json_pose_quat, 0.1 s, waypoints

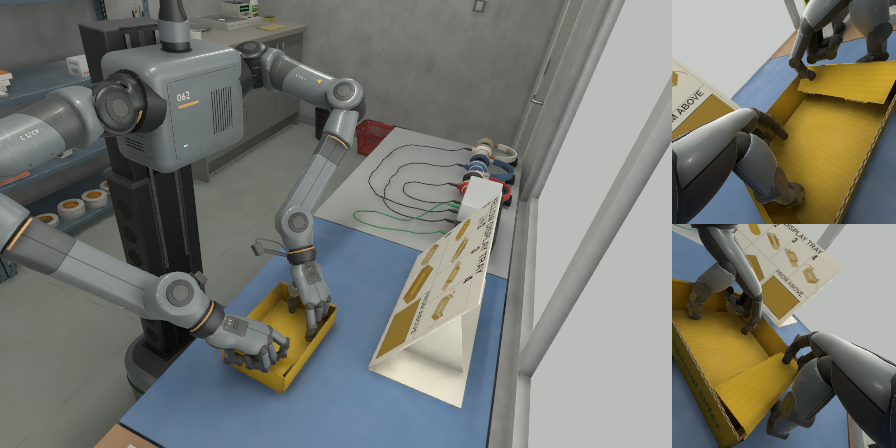R 512 -301 865, 17 8 -98, 88 44 19, 35, tips 16 11 112, 27 81 113, 6 44 75, -13 40 67. L 509 -145 836, -4 -7 -100, -91 42 1, 46, tips 17 -3 123, 27 -88 124, 6 -44 75, -13 -40 67. Camera 829 -698 1541, -36 74 -56, 87 49 10
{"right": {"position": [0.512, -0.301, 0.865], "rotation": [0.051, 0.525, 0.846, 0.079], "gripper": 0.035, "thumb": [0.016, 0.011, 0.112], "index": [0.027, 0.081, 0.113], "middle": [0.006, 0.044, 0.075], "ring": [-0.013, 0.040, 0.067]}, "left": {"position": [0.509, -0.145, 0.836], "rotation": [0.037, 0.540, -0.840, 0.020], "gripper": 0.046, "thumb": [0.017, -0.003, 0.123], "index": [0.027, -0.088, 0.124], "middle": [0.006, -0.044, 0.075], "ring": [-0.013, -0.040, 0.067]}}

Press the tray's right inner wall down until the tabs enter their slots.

{"right": {"position": [0.514, -0.298, 0.858], "rotation": [0.031, 0.526, 0.848, 0.048], "thumb": [0.020, 0.012, 0.112], "index": [0.027, 0.081, 0.112], "middle": [0.006, 0.043, 0.074]}, "left": {"position": [0.509, -0.144, 0.822], "rotation": [0.036, 0.543, -0.838, 0.025], "gripper": 0.031, "thumb": [0.022, -0.011, 0.124], "index": [0.027, -0.087, 0.124]}}
